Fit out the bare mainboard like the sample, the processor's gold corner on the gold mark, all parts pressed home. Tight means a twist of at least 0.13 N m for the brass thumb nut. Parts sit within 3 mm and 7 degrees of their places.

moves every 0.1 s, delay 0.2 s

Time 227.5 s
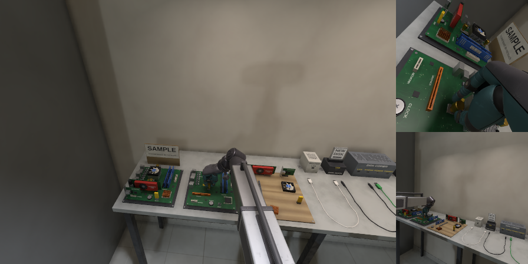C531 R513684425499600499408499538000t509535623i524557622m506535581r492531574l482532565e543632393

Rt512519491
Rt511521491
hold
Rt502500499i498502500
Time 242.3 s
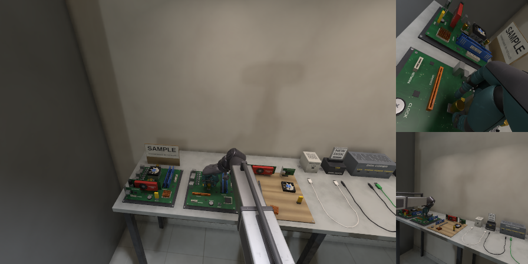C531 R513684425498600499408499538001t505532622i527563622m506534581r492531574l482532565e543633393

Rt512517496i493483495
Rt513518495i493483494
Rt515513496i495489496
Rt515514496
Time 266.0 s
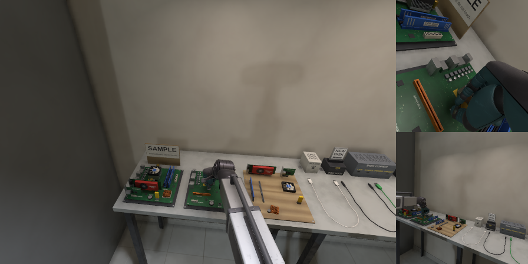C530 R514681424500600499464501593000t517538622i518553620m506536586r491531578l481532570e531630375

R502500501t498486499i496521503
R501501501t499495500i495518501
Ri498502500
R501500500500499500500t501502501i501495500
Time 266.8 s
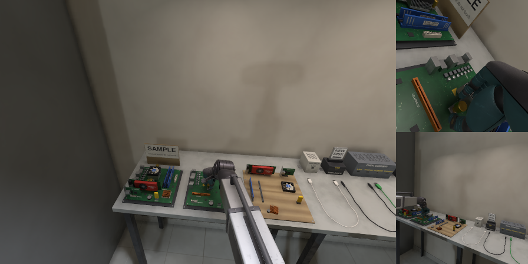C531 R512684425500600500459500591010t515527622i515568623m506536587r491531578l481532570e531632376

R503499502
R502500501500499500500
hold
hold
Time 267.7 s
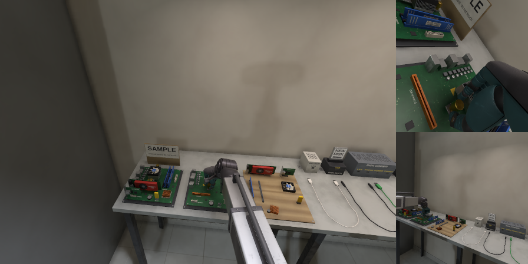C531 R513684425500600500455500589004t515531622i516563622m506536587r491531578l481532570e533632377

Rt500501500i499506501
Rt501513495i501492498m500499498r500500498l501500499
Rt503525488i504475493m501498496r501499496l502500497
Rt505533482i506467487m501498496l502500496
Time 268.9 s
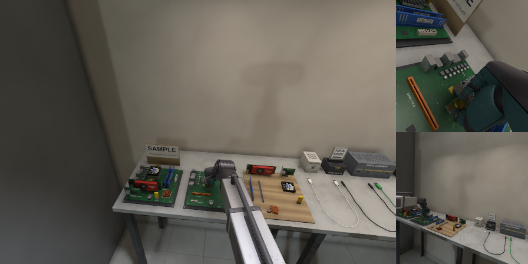C531 R514684425500600500468500595000t513536621i516562622m507532576r492529569l484530560e530632375

R501499501500508500500
Rt509531483m500500497r500500497l500501499
hold
hold
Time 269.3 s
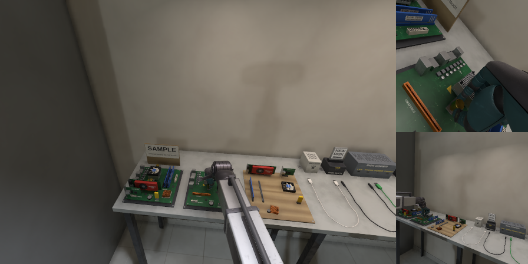C531 R514684425500600500478500597000t512536621i516562622m507532572r492528566l483531557e528632374

R501499501500503500500t510534480i506469486m500501498r500501498
R501500501500506500500
R501500501500507500500
R501499501500507500500
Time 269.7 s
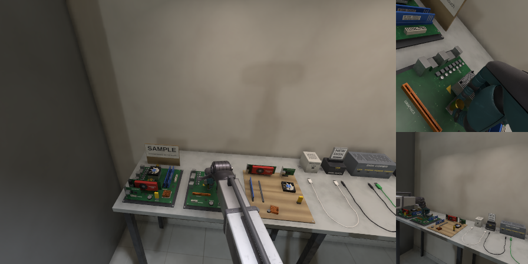C531 R513684425500600500483500599000t512536621i516561622m507533570r492529565l483531557e527632374

R501499501500508500500
R501500501500507500500
R502500501500504500500t512535479r499500498
hold
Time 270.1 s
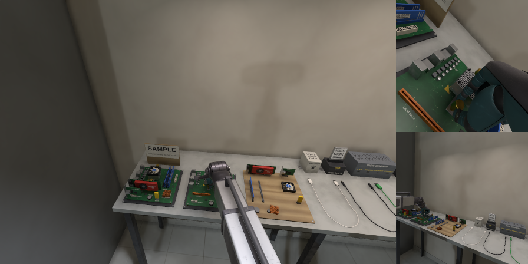C531 R513684425500600500493500600000t511536621i517561622m507533570r492529564l483531557e525632373

hold
hold
Rt513535479
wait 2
Rt514535479
R501499501500502500500
R501499501500504500500
R501499501500505500500
R501499501500507500500
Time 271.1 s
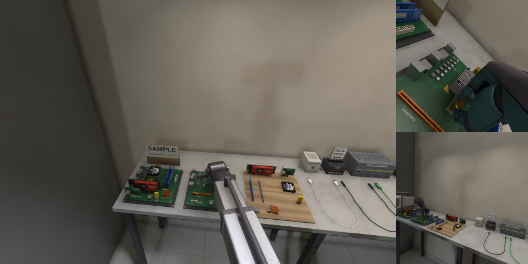C531 R513684425500600500496500600000t512536621i517561622m507533570r492528564l483531557e524632373

R501499501500507500500
R501499500500506500500t515535478i505470487
R502499500500505500500
hold
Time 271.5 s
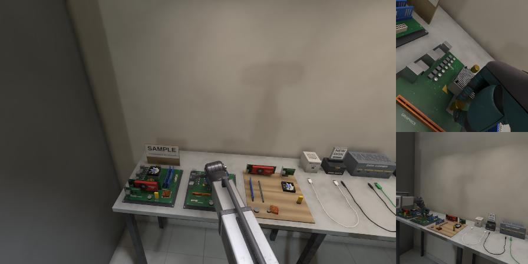C531 R513684425500600500505500600000t511536621i517561622m507533570r492528564l483531557e522632373

hold
R501498501t514529484i504475490
Rt506512496i501490497r500500499
Rt501500500i501500500r500500501l499500500
Rt500500499i501501500r499500500l499500500
Rt500500499i500501500r500500499l501500500
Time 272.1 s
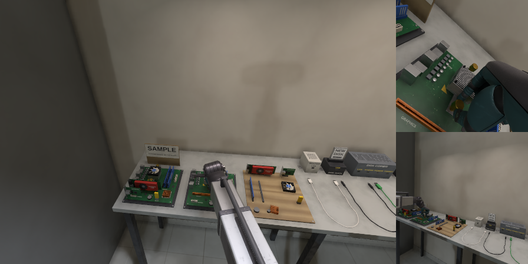C531 R513683425500600500507500600000t511535622i517562622m507533570r492528564l482531556e521632372

R501499500t500500499i500501500r500500499l501500500
Rt501499500i500502500
Rt501498500i500502500
R501499500
R503493500t501498500i500502500m500500503r500500503l500500503
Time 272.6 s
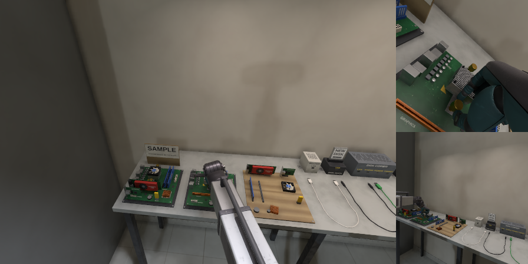C531 R513683425500600500507500600001t511533621i517565622m507533570r492528564l482531556e521632373

R507486499t502496501i499503501m500501510r500501506l500500504
R521481497t503496501i499503501m500501507l500501507
R536480495m500502510r500502509l500501509
R546483493i499500500m500502507l500501509
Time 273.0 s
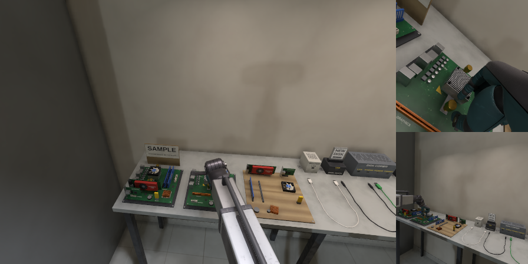C531 R518678424500600501507499600007t513529622i516569623m507533577r492529569l482531560e525627372

R551488491i499499500m499502507r499502506
R554492491500501500500m499502504l500501504
R554495491i500499500
R554497491
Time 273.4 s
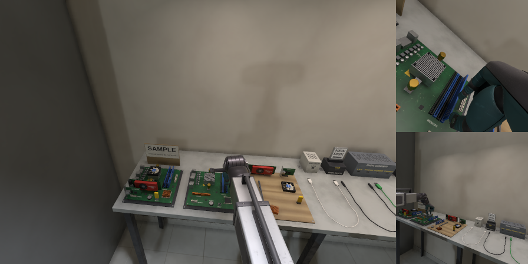C531 R543671420500600501508499600009t514528622i515568623m506536586r491531578l482532569e543622368

R554498491m500500501
R555499491
R554501492
R554502492
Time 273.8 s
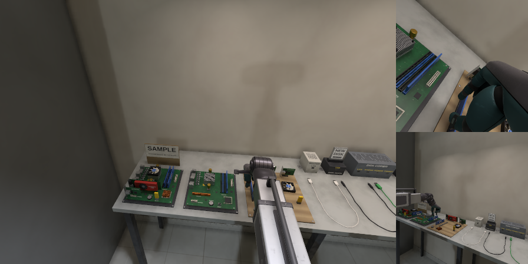C531 R567671417500600501508499600009t514528622i515568623m506536587r491532578l482532570e563621364

R554502491
R554503491
R554503491
R554504491500501500500
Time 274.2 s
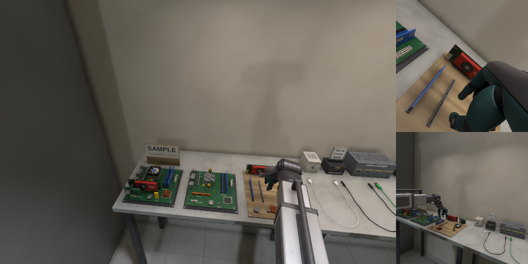C531 R591672413500600500508500600009t514528622i515568623m506536587r491532578l482532570e582622361

R553505492
R552506492
R547506492
R534505494
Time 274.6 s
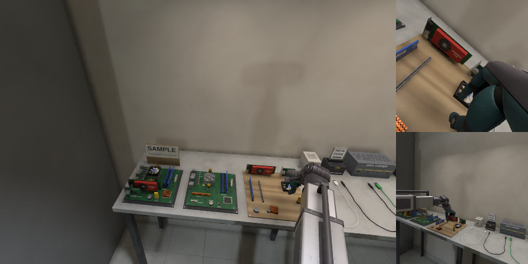C531 R614674409499600500509500600009t514528622i515568623m506536587r491532578l482532570e602624359

R521504497
R510503499
hold
hold
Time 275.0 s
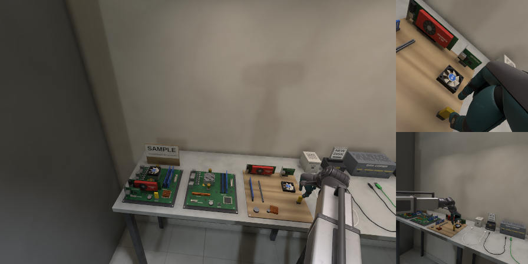C531 R622676408499600500509500600009t514528622i515568623m506536587r491532578l482532570e611625358

hold
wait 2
R499500502
hold
R499501501
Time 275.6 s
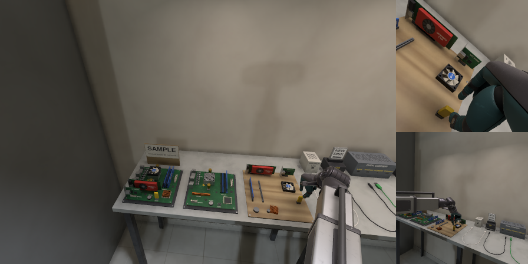C531 R622676408500600500509500600009t514528622i515568623m506536587r491532578l482532570e611625358

hold
hold
R500505500t500502500i500497500
R500509500t501504499i501494499
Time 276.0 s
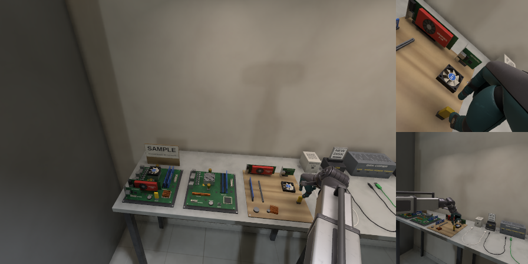C531 R622676408500600500509500600009t514528622i515568623m506536587r491532578l482532570e611626358

R501512501t502516495i502483496m500499497r500499497l501500498
R501513501499500499500t501501500i500501500m501500500r500500499l500500501
R500513500t501510497i501491498m500500498r500499498l501500499
R499512500t502519491i503481492m500499496r501499496l501499497
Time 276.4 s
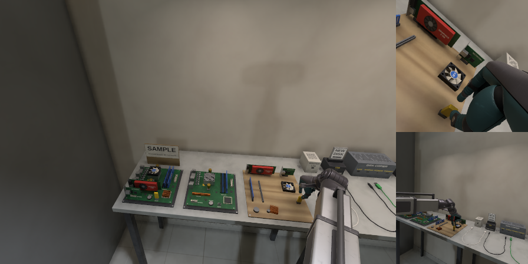C531 R622680408500600500509500600000t516537620i517557621m506536585r491531577l482532569e611629358

R500508500t504529484i506468485m500498496l502499496
R500506501t499491503i497509501m500501503r500500502l500501502
Rt497488504i493511501r499501503l500500504
R500505501500500500500t498487504i495512501
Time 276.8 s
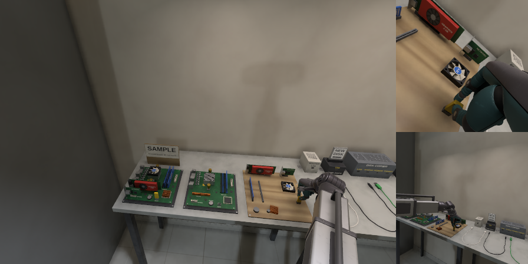C531 R622683408501600500509500600000t517539619i519556621m506534582r492530574l483531566e611632358

Rt499494502i498505501l500501502
Rt501501500i500499500
Rt501508499i500503500l500501501
Rt501509499i500499500
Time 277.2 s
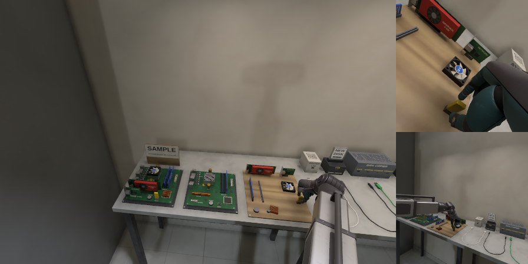C531 R622685408501600500509500600009t514528623i515567623m506537587r491532578l482532570e611633358

hold
Rt500504500
Rt500503500i501496500
Rt500503500i501495499
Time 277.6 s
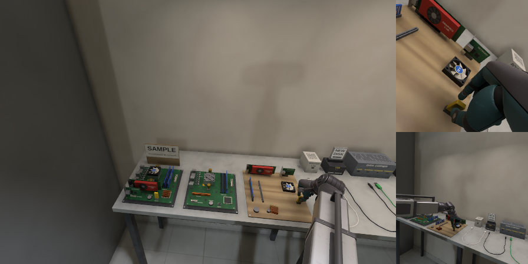C531 R622685408501600500509500600000t515536622i515566623m506537587r491532578l482532570e611633358

Rt500504500i501495499
Rt500499500i500498500
Ri499503501
Ri499503500
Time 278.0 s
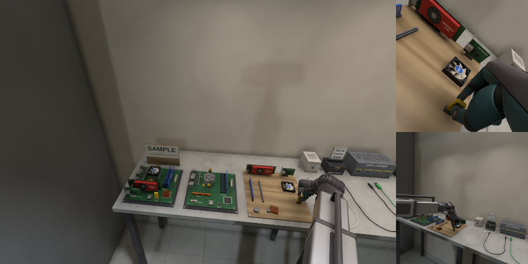C531 R622685408501600500509500600000t515538623i516561622m506537587r491532578l482532570e611633358

Ri500499500
Ri500499500
Ri500501500
Ri500499500
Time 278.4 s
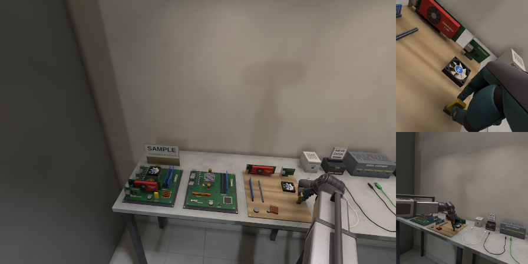C531 R622685408501600500509500600000t515537622i516563622m506537587r491532578l482532570e611633358

Ri501496499
hold
hold
Ri499504501
Ri499505501
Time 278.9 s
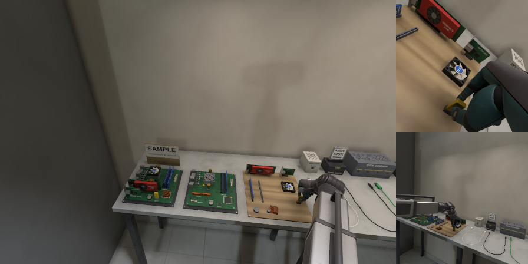C531 R622685408501600500509500600000t515537622i517559621m506537587r491532578l482532570e611633358

hold
Ri500498500
Ri501496499
Ri501495499
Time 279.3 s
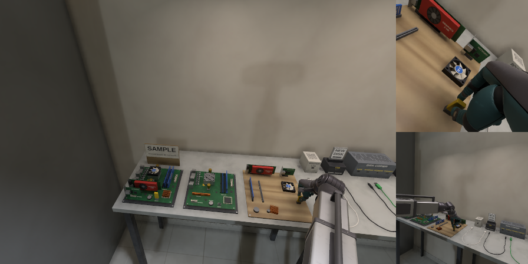C531 R622685408501600500509500600000t515537622i516563622m506537587r491532578l482532570e611633358

hold
Ri499504501
hold
Ri500503501
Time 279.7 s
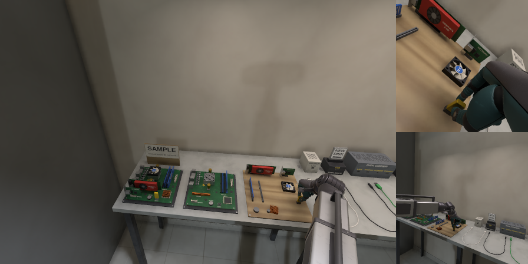C531 R622685408501600500509500600000t515537622i516560622m506537587r491532578l482532570e611633358

Ri501497500
Ri501496499
Ri500495499
hold
